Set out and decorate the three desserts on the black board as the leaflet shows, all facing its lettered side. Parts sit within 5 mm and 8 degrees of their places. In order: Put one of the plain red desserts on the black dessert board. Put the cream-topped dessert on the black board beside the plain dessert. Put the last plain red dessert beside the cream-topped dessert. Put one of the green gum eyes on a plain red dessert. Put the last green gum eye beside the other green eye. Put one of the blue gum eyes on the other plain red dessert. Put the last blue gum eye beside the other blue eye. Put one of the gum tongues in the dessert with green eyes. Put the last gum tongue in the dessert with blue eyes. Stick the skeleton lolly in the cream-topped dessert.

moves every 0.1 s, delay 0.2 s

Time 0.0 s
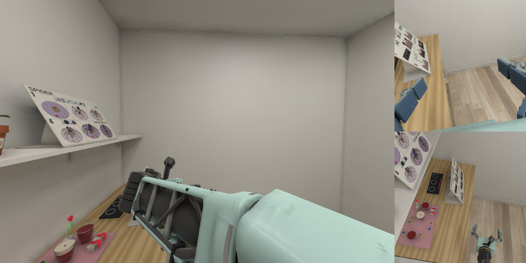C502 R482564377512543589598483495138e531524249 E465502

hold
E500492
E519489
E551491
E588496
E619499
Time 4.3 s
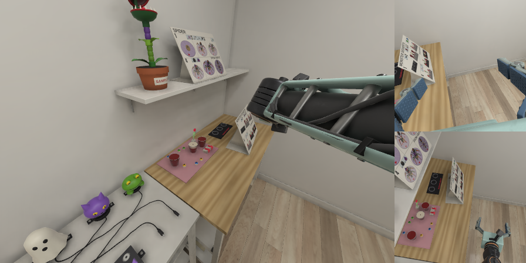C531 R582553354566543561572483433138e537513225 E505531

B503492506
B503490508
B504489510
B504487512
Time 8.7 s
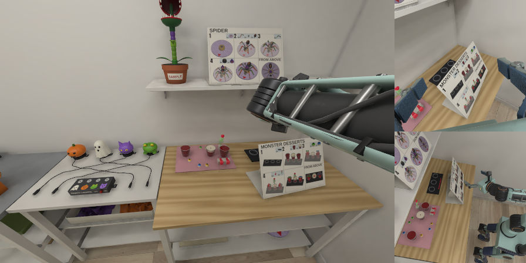C531 R582553354566543561572483433138e539513225 E505531

B511468528
B511469527
B511470526
B510470525
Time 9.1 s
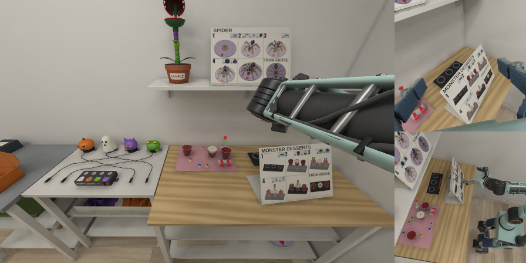C531 R582553354566543561572483433138e538513225 E505531

B510472524
B509474523
B509475522
B508476521
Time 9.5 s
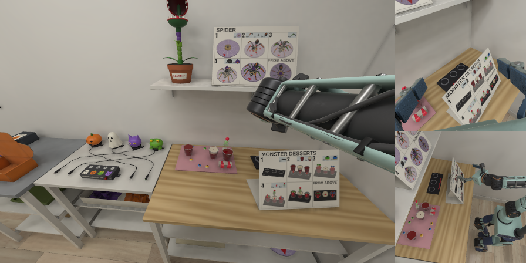C531 R582553354566544561572483433138e538513225 E505531

B507478519
B507480517
B506482515
B506483514
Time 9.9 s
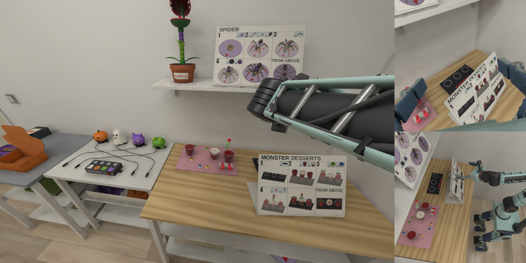C531 R582553354566543561572483433138e538513225 E505531

B505484514
B504487512
B504489510
B503490508
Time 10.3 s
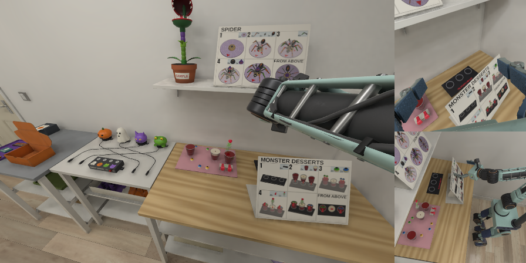C531 R581553354566544561572483433138e537513225 E505531

B503492507
B502494506
B502495504
hold
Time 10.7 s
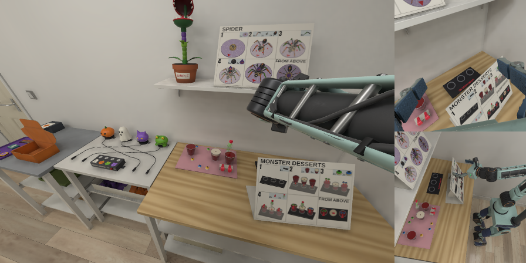C531 R582553354566543561572483433138e537513225 E505531

hold
hold
hold
hold
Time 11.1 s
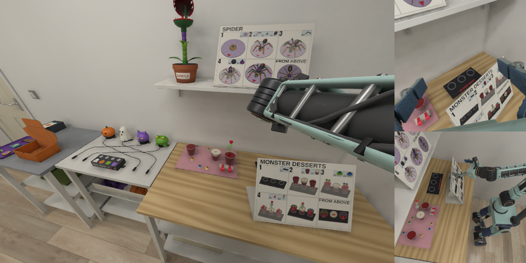C531 R582553354566543561572483433138e537513224 E505531

R499501501500500500462
R497503503500499500500
R493506507499498501500
R489509511499498501500
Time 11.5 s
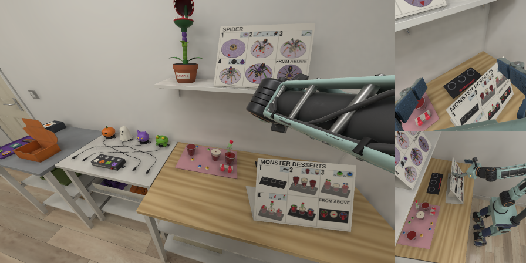C531 R581553355566543561573483433132e537513225 E505531

R480517520498496502500
R472524528497494503500
R468527532497493503500e506493532
R467529533497492503500e507494534
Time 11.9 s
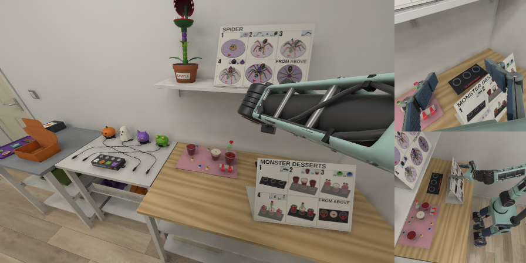C531 R573560363561547563577484438100e537511233 E505531

R467530534497491503500e503496535
R467529533497492504500
R467529533497492504500
R466529533497491504500
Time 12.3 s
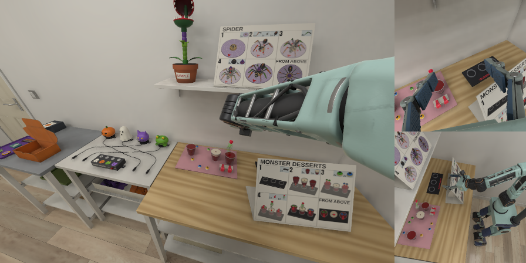C531 R556574379550554568585485449100e538509249 E505531

R466530533497491504500
R466529533497491504500
R467529533497491503500
R467530533497491504500
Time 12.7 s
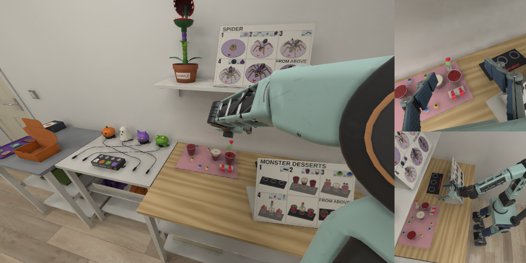C531 R544586392540559570590487459100e534509265 E505531

R467530532497491504500
R467529532497491504500
R467529532497491504500
R468530532497492504500
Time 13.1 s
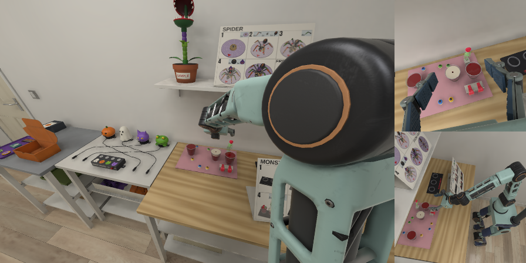C531 R527600408526566571596490473100e530514282 E505531

R467531533497492504500
R468531533498492503500
R469531533498493503500
R469531532498493503500
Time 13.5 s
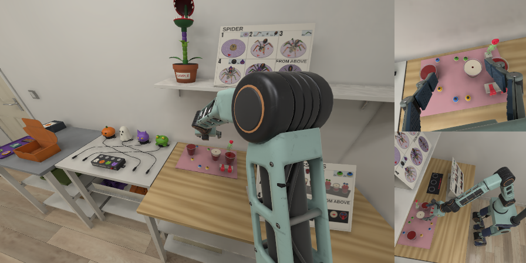C531 R513614422515570570599494485100e526522299 E505531

R469532532498494503500
R470532532499494503500
R469533533499494502500
R471533532499495502500
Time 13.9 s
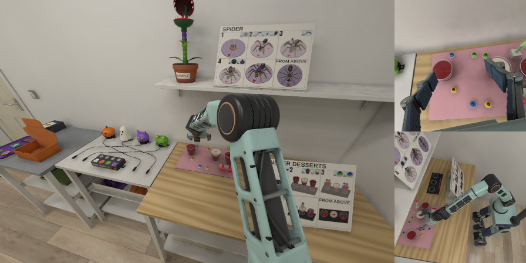C531 R501627434507573568600497492100e524535315 E505531

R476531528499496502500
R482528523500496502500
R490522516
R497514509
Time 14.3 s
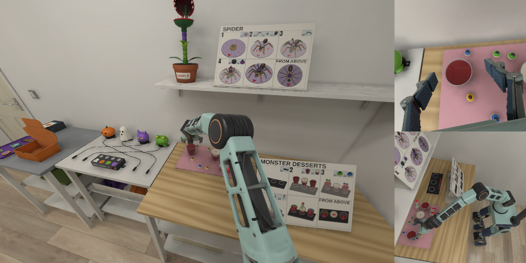C531 R489642447501575566600499499100e521551328 E505531

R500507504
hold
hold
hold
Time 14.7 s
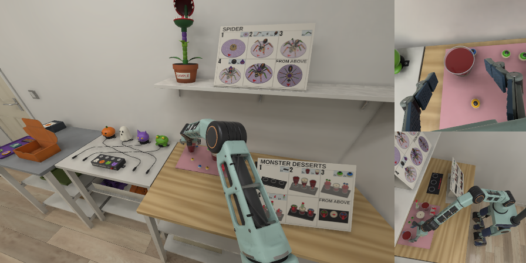C531 R488645449501574567600500499100e520555330 E505531

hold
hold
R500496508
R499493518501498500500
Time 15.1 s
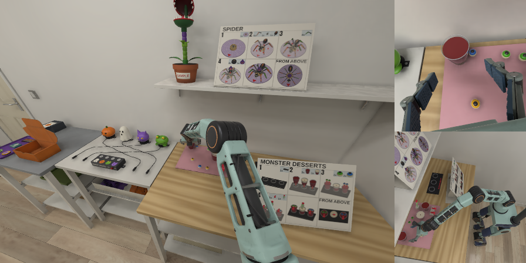C531 R489645449501574567600500499100e520555330 E505531

R499492527502497500500
R499491532503496501500
R500493529503496501500
R500496523504496500500
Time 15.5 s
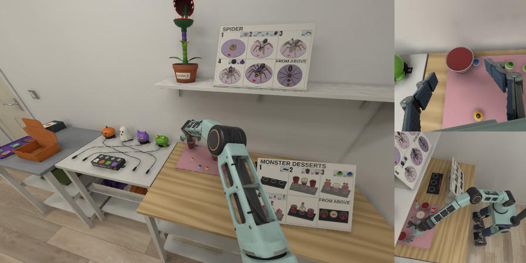C531 R488641460498573569600500503100e523564335 E505531

R499502514503497500500
R499508507502498500500
R500511505
R499511504501499500500
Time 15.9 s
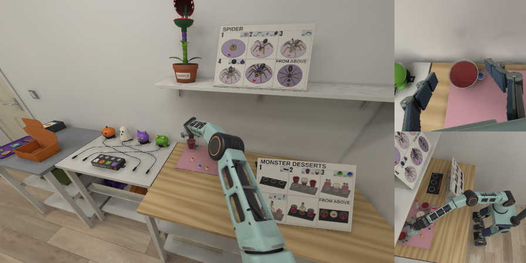C531 R488643467495570571600500508100e524572338 E505531

R499508503
hold
hold
hold
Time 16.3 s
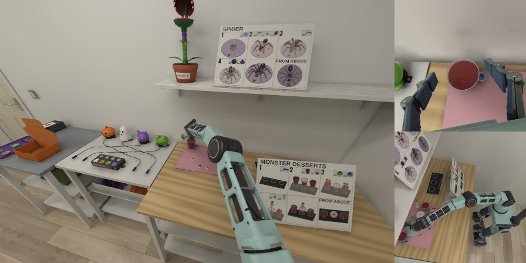C531 R488645468494570571600500508100e523575339 E505531

hold
R500502501
R500504501
R500506501
R500505502
R500505502
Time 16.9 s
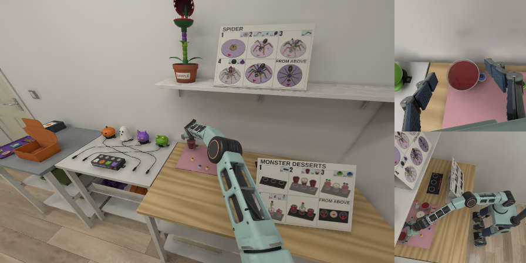C531 R488647468494570571600500508100e523576339 E505531

R500506502
R500506502
R499505502
R499505502
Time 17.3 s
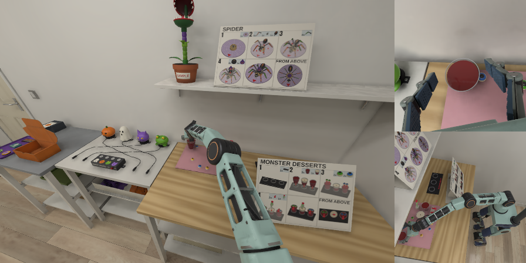C531 R488649469494570571600500508100e523579340 E505531

R500505502501500501500
R500506502
R501505502
R500505502
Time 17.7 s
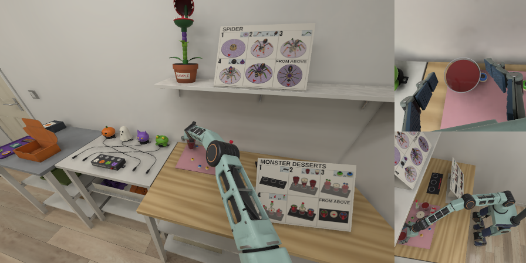C531 R488651470494569572600501508100e522581340 E505531

R500505502
R500505501
R500505501
R500503501
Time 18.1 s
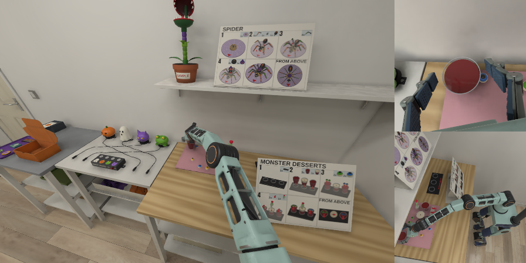C531 R488653471494569572600501508100e522584340 E505531

hold
hold
R500500500500500500468
hold
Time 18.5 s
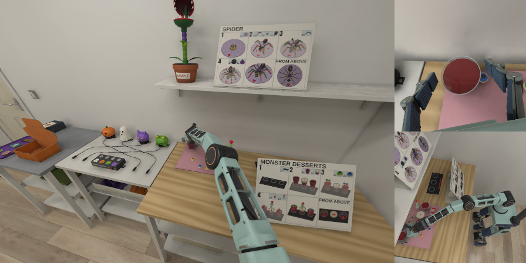C531 R488655471494569572600501508100e522585341 E505531

hold
hold
hold
hold
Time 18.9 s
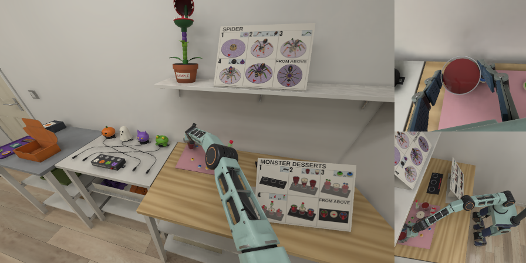C531 R488655471494569572600501508074e522585341 E505531

R500500500500500500491
hold
hold
hold
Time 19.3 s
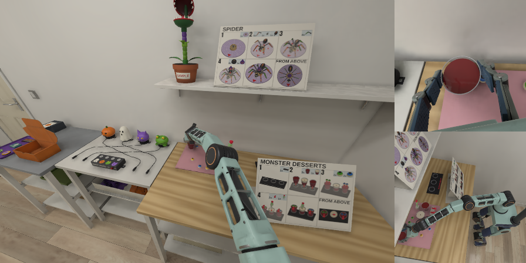C531 R488655471494569572600501508073e522585341 E505531

hold
R500490500
R502480498
R511473491500501500500
R521475481500502500500
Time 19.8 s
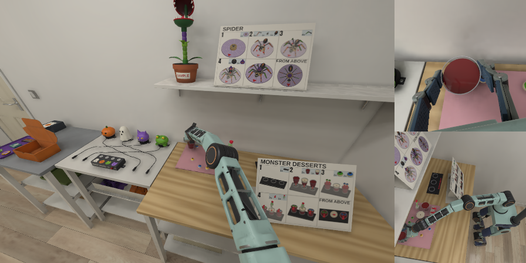C531 R488651470494569572600500508073e523581340 E505531

R532477473500503500500
R537480467499504500500
R541482465499504500500
R540482466499504499500
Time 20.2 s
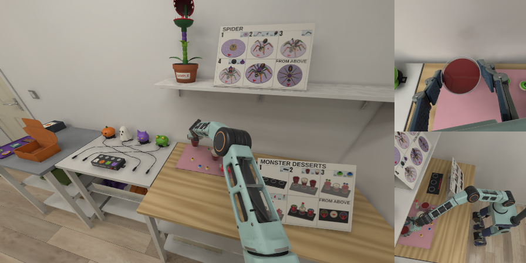C531 R501641460496568573600501504073e529558333 E505531

R542484467499507499500
R542485468499509500500
R544488470499512500500
R546491473499515499500
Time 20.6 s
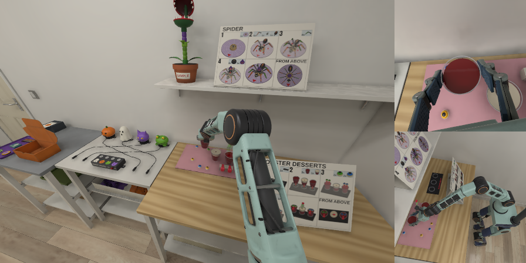C531 R519634445503569573600501495073e530540321 E505531

R545495477499517499500
R542497482499518499500
R539499486499519499500
R537502487500520499500
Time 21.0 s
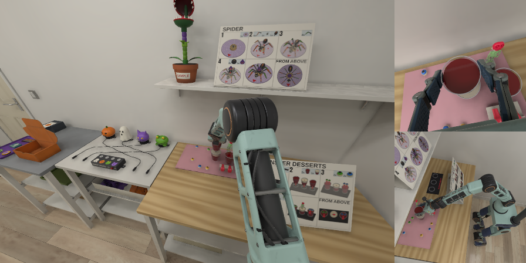C531 R538631435520569569596501471073e526534314 E505531

R535502488500519499500
R536502488500519499500
R536501489500519500500
R535502489500519500500
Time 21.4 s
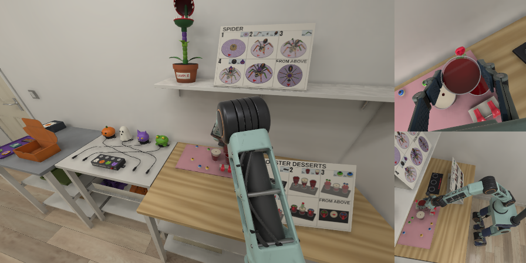C531 R557632429542569559581500442073e523535315 E505531

R536501488500519499500
R538502487500519499500
R540502489500518500500e503511511
R545504489500518500500e507513513
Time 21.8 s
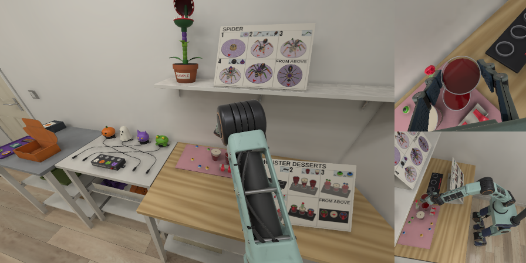C531 R573633424557569544561500421073e524538318 E505531

R550506490500517499500
R552508492500515499500
R554508494500512499500
R555509496500509500500
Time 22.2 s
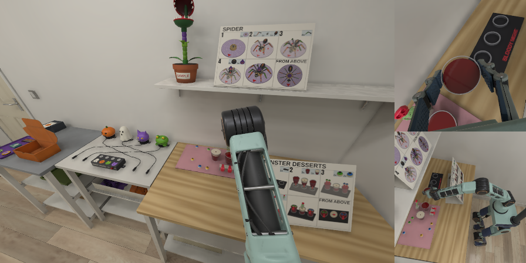C531 R592636420565569531543500410073e530544324 E505531

R554510498500507500500
R552511500501506500500
R552511500501504499500
R552511500501504499500
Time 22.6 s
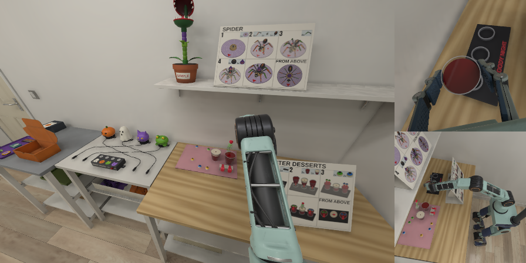C531 R618641419569570521530500405073e542553330 E505531

R548511499500504500500
R541511499500503500500
R528509498
R516507497
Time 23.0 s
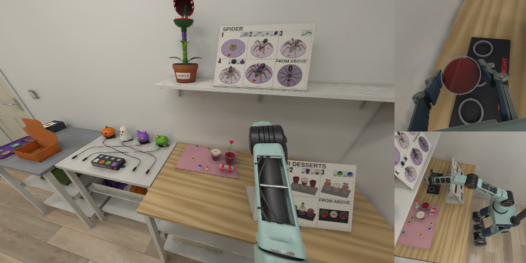C531 R636646419570570518525499403073e554562333 E505531

R507503498
hold
hold
hold
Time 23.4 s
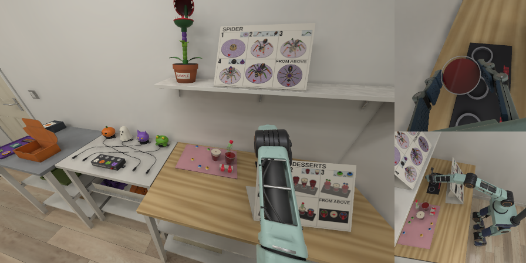C531 R641648418570569518525500403073e557564334 E505531

hold
R508500496
R518500491
R530501484
R538501480
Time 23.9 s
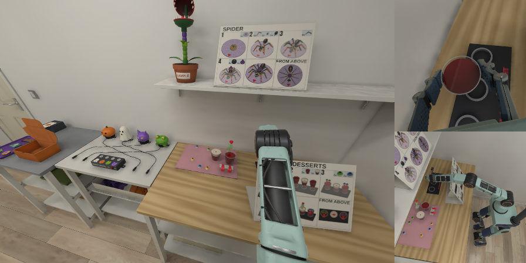C531 R645648417570569518525500403073e559564333 E505531

R538500481
R533501484
R522505489
R512509494
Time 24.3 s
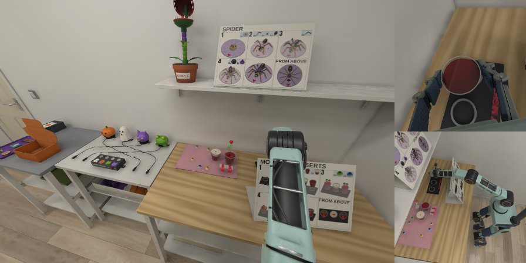C531 R662649408570569518525500403073e567564330 E505531

R505511497
R501510499
R499506500
R499502500
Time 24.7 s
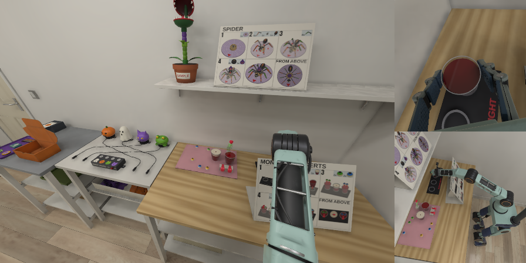C531 R664654407570569518525500403073e569566330 E505531

hold
hold
R500500500500500500512
hold
hold
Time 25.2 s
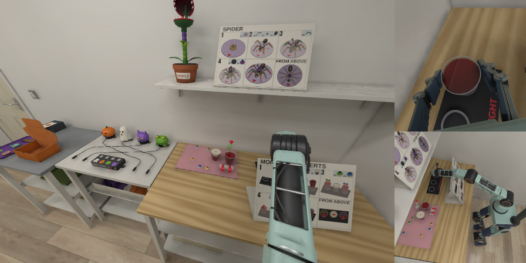C531 R664654407570569518525500403078e569566331 E505531

hold
hold
hold
R496491499
R490482498
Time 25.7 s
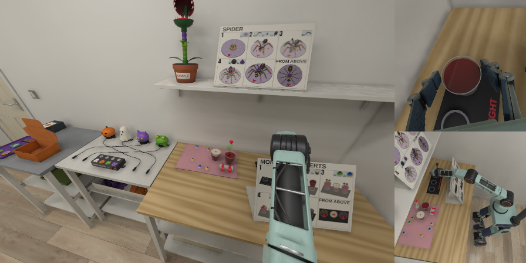C531 R664654407570569518525500403085e569567330 E505531

R480473498
R472472499499499501515
R460479502499498501500
R450488505500497501500
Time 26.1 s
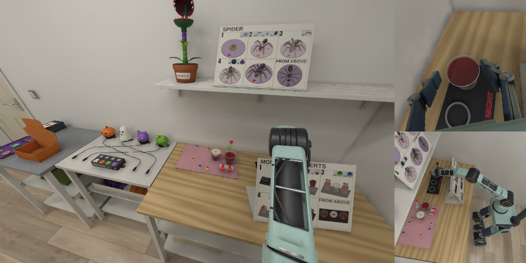C531 R654642407569569519527500404089e563557328 E505531

R445493508500496501500
R445493508499496501500
R444494508499496501500
R445495508499496501500
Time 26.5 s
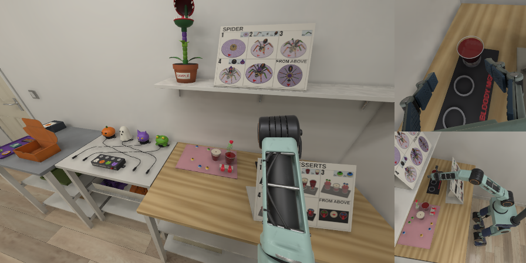C531 R630639410567570523533500405100e550547326 E505531

R445496509499496501500
R446497509499496501500
R445498510499495502500
R446498510499495501500e476496496
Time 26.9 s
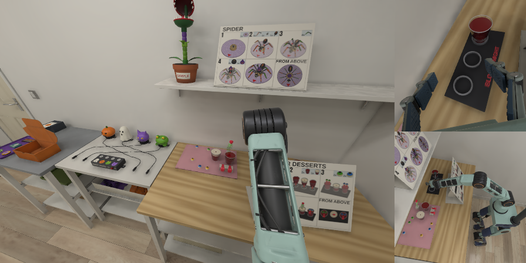C531 R606637413565571527539500408100e538543323 E505531

R445499510499495501500e475498497
R445500511499495501500
R445500511500495502500
R447500511500495501500
